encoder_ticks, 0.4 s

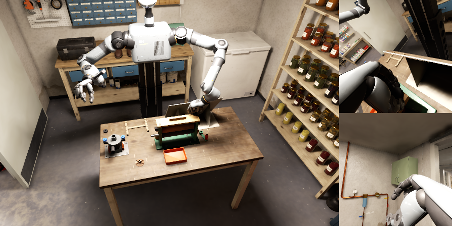R joints -11 59 5 122 -8 -40 103, 591 -419 558, 81 14 -56, 51 -63 59, 19, tips 16 22 123, 26 70 125, 6 44 75, -13 40 67. L joints 56 70 -76 97 122 -63 -93, 471 238 248, 0 0 -100, 43 90 1, 24, tips 18 -25 123, 25 -66 124, 6 -67 124, -14 -43 56. Torso joints 919. Base. Camera 1579 -205 1288, -73 17 -66, 22 98 1
1921,2724,2105,3435,1957,1590,3224,19,16,22,123,26,70,125,6,44,75,-13,40,67,2687,2847,1179,3155,3435,1328,993,24,18,-25,123,25,-66,124,6,-67,124,-14,-43,56,919,0,0,2048

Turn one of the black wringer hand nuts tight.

1919,2725,2110,3432,1961,1595,3223,19,17,22,123,26,70,125,6,44,75,-13,40,66,2772,2690,1129,3050,3349,1038,639,9,16,-42,119,25,-61,123,6,-61,122,-13,-43,56,918,0,0,2048
